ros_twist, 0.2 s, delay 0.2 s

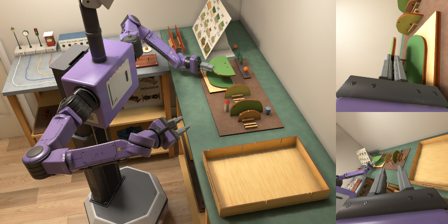R 504 -215 1215, 32 90 -30, 81 -42 -40, 30. L 395 521 944, 100 -8 0, 0 0 -100, 7. Base. Camera 832 -1015 2053, -32 67 -67, 92 38 -6

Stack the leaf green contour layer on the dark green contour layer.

right_twist: {linear: {x: 0.000, y: 0.000, z: 0.000}, angular: {x: 0.00, y: 0.00, z: 0.00}}
right_gripper: {position: 0.030}
left_twist: {linear: {x: 0.004, y: 0.001, z: -0.024}, angular: {x: 0.02, y: -0.01, z: 0.00}}
left_gripper: {position: 0.000}
cmd_vel: {linear: {x: 0.000, y: 0.000}, angular: {z: 0.00}}
